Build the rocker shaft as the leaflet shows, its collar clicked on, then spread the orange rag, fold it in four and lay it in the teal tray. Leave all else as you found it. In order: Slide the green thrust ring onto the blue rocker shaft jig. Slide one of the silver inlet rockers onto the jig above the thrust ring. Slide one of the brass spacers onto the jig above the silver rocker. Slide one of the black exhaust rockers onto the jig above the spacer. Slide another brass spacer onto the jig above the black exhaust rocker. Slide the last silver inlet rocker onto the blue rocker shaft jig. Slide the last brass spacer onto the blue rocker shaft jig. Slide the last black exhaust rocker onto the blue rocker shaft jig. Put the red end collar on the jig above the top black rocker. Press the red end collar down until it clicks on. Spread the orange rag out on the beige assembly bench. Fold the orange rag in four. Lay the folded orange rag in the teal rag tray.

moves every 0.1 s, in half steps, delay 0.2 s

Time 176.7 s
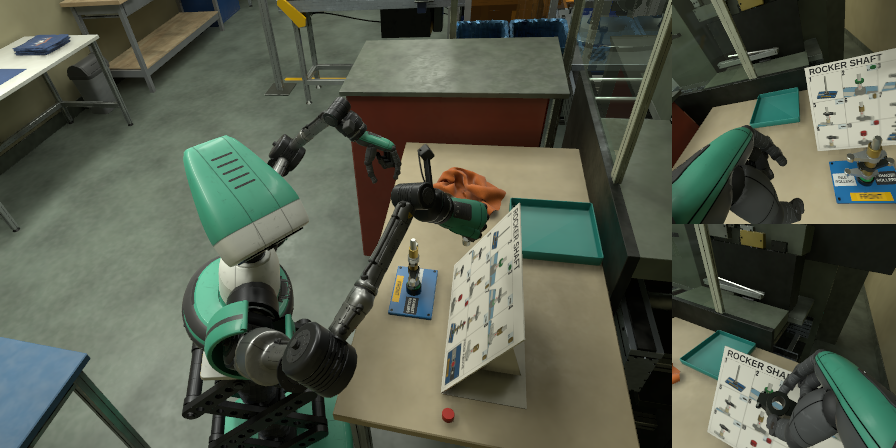C541 R549673445510587549598499482015t516526624i516566625m507545563r490543556l478542551e474661360 L512692519504594466400500490027t516483624i515424625m507456574r490460566l479461560e437701578

R455572559500506500500
R463586545500506500500e506494518
R474590533500506503500e509498515
R484578520e511502512
R491560511500502500500
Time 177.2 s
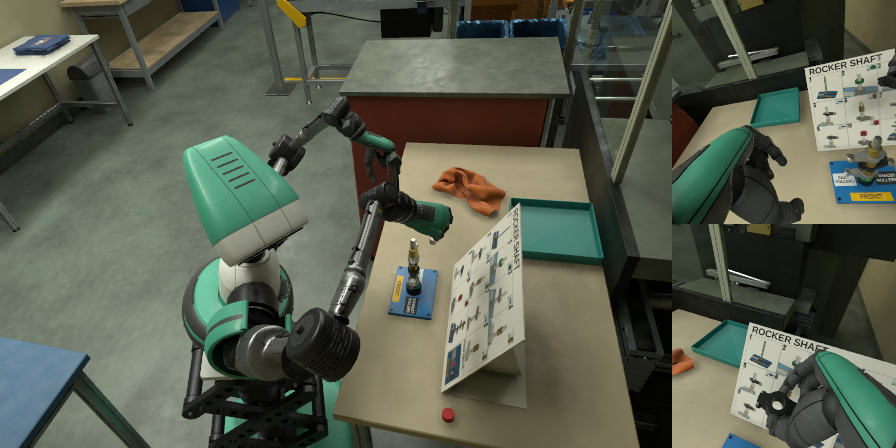C541 R536689462513587548597499477015t517526624i516566625m507545563r490543556l478542551e476659365 L512692519504594466400500490027t516483624i515424625m507456574r490460566l479461560e437701578

R495534503
hold
hold
hold
R485496516497502500500t501521494i502480494
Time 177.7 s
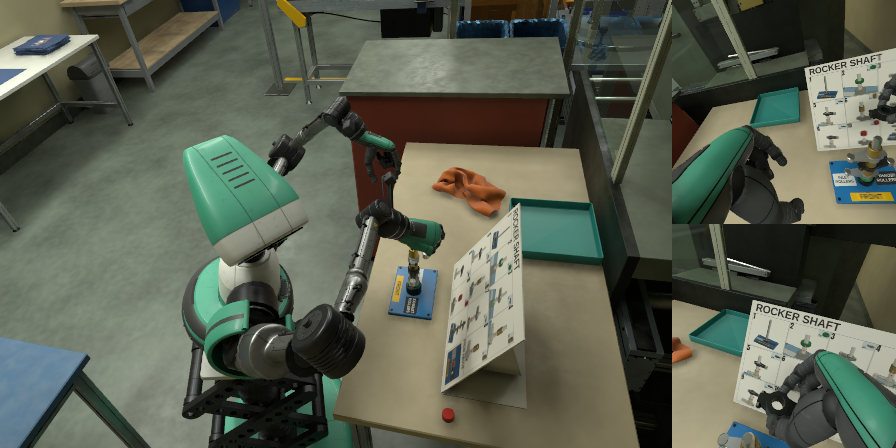C541 R533703465513587548597499475015t517526624i516566625m507545563r490543556l478542551e478660366 L513692519504594466400500490027t516483624i515424625m507456574r490460566l479461560e437701578

R470498530496502502500
R463502539494500501500
R465508536494500501500
R477516525496500502500
R488522511
